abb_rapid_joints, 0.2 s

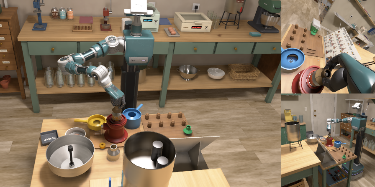R joints 64 62 -55 109 93 -69 -19, 508 -170 251, 1 0 -100, 50 87 1, 24, tips 15 27 124, 24 66 126, 6 66 125, -10 40 59, -21 40 54. Torso joints 695. Base. Camera 1783 -324 1209, -81 18 -56, 17 98 8
MoveAbsJ [63.8,62.0,-54.8,108.8,93.1,-69.2,-18.7], vmax, fine, tool0;
g_MoveTo 23.5;
Set_thumb [15.2,27.3,124.0];
Set_index [23.5,65.6,125.6];
Set_middle [6.2,66.0,124.8];
Set_ring [-9.5,40.2,59.5];
Set_little [-21.2,39.9,53.9];
Set_torso [694.8];
Set_base [0.0,0.0,0.0];

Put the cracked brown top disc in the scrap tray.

MoveAbsJ [63.9,62.0,-54.7,108.9,93.2,-69.3,-18.6], vmax, fine, tool0;
g_MoveTo 8.9;
Set_thumb [16.2,38.1,121.4];
Set_index [22.5,58.7,123.6];
Set_middle [6.3,61.3,123.1];
Set_ring [-9.6,40.7,57.8];
Set_little [-21.0,40.4,52.9];
Set_base [0.1,-0.1,0.0];
